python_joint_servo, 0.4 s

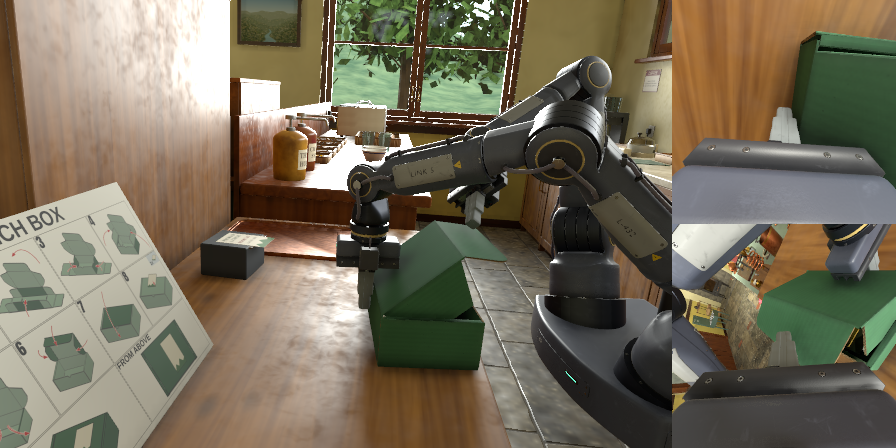R joints -46 1 -32 124 53 41 -49, 369 -14 205, 25 83 -51, 50 -56 -66, 0. L joints -21 54 8 65 -26 72 -53, 556 -1 45, 0 0 -100, -100 0 0, 0. Torso joints 395. Base. Camera 641 853 419, -3 -97 -26, -100 2 5
right.servo_j([-0.804, 0.009, -0.560, 2.169, 0.921, 0.723, -0.849])
right.gripper.move(0.000)
left.servo_j([-0.366, 0.948, 0.137, 1.136, -0.445, 1.259, -0.932])
left.gripper.move(0.000)
torso.move(0.395)
base.move(0.000, 0.000, 0.000)

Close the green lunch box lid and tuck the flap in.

right.servo_j([-0.767, 0.053, -0.568, 2.268, 1.185, 0.659, -1.152])
left.servo_j([-0.366, 0.945, 0.137, 1.143, -0.447, 1.250, -0.930])
